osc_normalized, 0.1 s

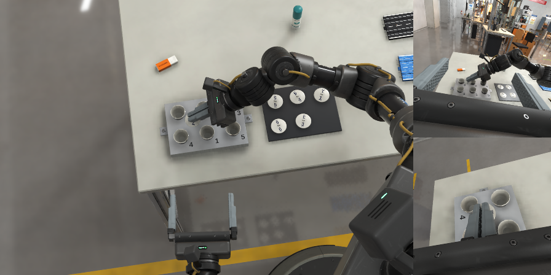R 617 -214 85, 61 48 -63, 61 -79 0, 2. L 441 15 334, 52 -85 -7, -86 -51 -4, 110. Camera 208 252 1642, 21 -26 -94, -87 -49 -6

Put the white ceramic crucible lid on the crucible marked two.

[0.000, 0.000, 0.000, 0.000, 0.000, 0.000, 0.92, 0.000, 0.000, 0.000, 0.000, 0.000, 0.000, -1.00]
